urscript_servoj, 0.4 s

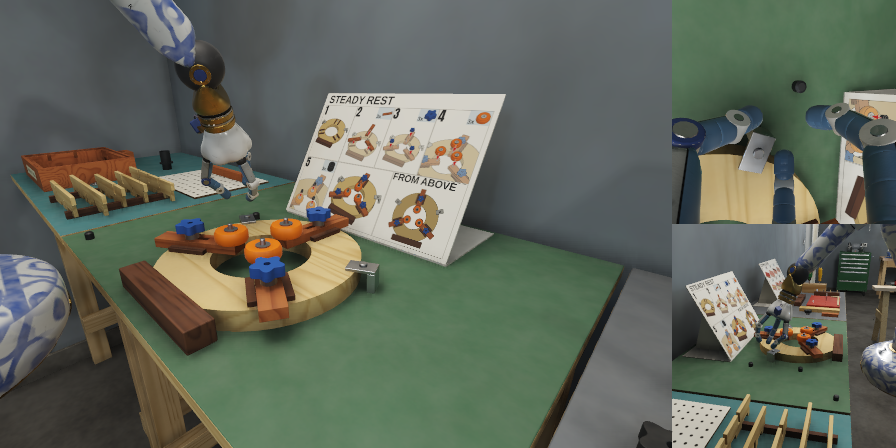R joints -10 24 -6 114 42 26 -3, 555 104 86, 34 27 -90, 86 -48 18, 41, tips 0 -28 146, 25 14 146, -25 14 146. Torso joints 536. Base. Camera 191 -551 279, 65 67 -35, 71 -70 -1
servoj([-0.1765, 0.4174, -0.1097, 1.9973, 0.7244, 0.4485, -0.0578])
rq_move(182)
set_thumb([0.000, -0.028, 0.146])
set_index([0.025, 0.014, 0.146])
set_middle([-0.025, 0.014, 0.146])
set_torso([0.536])
set_base([0.000, 0.000, 0.0000])

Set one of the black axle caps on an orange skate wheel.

servoj([-0.3513, 0.5467, -0.2128, 1.8955, 0.6768, 0.3690, 0.2179])
rq_move(203)
set_thumb([0.000, -0.023, 0.145])
set_index([0.020, 0.012, 0.145])
set_middle([-0.021, 0.012, 0.145])
